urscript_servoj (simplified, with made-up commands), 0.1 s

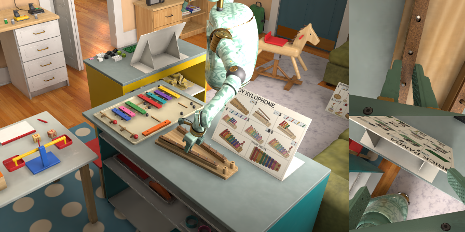R joints 59 125 -19 138 -87 88 -174, 327 -363 383, 41 -2 -91, -2 -100 1, 110. L joints 114 107 -125 56 -83 80 -116, 237 760 51, 29 -17 -94, -56 -83 -2, 17. Torso joints 287. Base. Camera 196 2119 1127, 7 -83 -55, -100 -8 0
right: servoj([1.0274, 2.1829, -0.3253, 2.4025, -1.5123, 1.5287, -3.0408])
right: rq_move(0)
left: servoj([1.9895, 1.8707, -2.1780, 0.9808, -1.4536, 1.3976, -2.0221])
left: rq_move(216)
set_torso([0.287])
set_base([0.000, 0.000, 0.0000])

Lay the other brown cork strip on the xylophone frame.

right: servoj([1.0325, 2.1847, -0.3253, 2.4016, -1.5110, 1.5288, -3.0417])
left: servoj([1.9814, 1.8771, -2.1636, 0.9957, -1.4663, 1.3958, -2.0121])
left: rq_move(191)
set_base([0.000, 0.000, 0.0003])
